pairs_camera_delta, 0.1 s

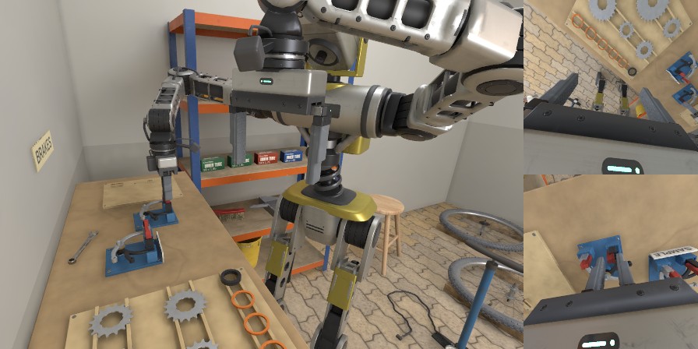R -270 56 807, -3 95 32, 46 30 -84, 21. L 15 -15 384, -4 94 34, -81 -23 54, 110. Base. Camera 1283, 4 -94 -34

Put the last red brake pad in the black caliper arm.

R: position x=+1 y=-36 z=-13 rotation rx=+0.2 ry=+0.0 rz=+0.1 | L: position x=+0 y=+0 z=+0 | base forward=+0 left=+0 turn_left=+0.0
